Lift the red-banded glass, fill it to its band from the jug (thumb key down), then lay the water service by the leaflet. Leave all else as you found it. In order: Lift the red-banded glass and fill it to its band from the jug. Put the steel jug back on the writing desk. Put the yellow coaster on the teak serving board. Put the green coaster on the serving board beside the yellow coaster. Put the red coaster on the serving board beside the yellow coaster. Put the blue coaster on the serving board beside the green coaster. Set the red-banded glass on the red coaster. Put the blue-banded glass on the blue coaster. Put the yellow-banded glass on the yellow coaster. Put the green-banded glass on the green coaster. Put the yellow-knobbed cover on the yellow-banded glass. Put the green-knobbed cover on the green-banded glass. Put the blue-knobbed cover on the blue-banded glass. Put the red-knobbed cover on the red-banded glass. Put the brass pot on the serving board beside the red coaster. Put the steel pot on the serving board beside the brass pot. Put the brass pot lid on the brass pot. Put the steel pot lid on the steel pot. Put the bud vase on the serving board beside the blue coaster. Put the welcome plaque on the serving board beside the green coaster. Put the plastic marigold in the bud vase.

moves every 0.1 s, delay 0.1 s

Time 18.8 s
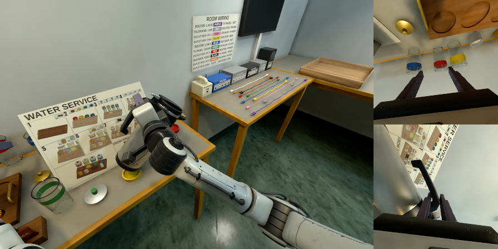C537 R460563366454502589474404489026e555598290 L333599341451553569418500442083e427593261 E486538

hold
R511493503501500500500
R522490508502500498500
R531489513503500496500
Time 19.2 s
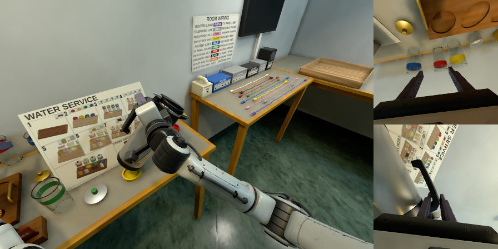C537 R465562368454502589473404488026e559597291 L333599341451553569418500442083e427593261 E486538

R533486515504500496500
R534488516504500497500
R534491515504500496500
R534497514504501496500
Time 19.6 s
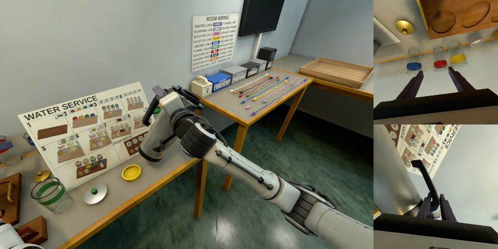C537 R481560376454502589466408484026e574593294 L333599341451553569418500442083e427593261 E486538

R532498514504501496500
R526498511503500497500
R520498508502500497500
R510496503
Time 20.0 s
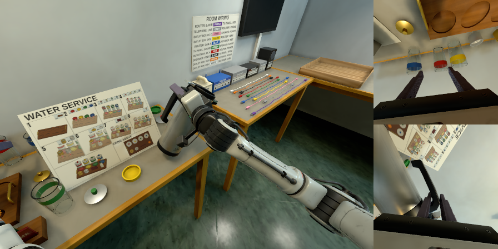C537 R491561381454501589462410481026e585590293 L333599341451553569418500442083e427593261 E486538

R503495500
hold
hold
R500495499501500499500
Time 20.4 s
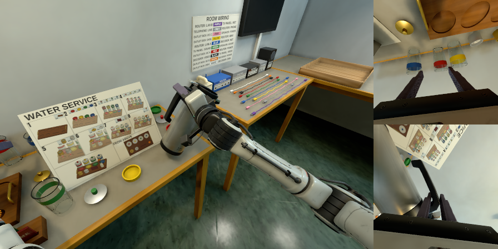C537 R491561381454501589462410481026e586590293 L333599341451553569418500442083e427593261 E486538

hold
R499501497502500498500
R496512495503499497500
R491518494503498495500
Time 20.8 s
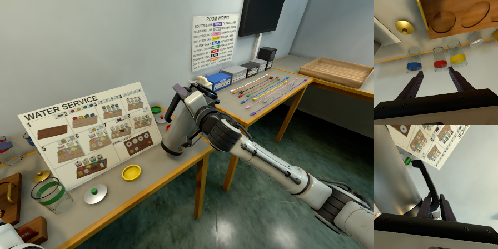C537 R491564381454500589460411479026e586592292 L333599341451553569418500442083e427593261 E486538

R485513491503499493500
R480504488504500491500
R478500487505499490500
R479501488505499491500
